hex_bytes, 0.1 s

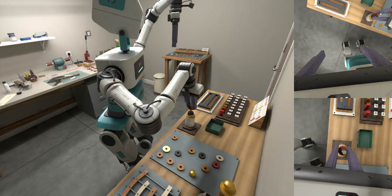R 227 460 706, 25 93 27, 73 0 -68, 29. L 165 165 979, 0 100 0, -22 0 -98, 128. Base. Camera 604, -3 49 87, 100 5 0

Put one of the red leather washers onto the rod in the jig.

7E27FF84C800800800DAB800800800800800800000800800800
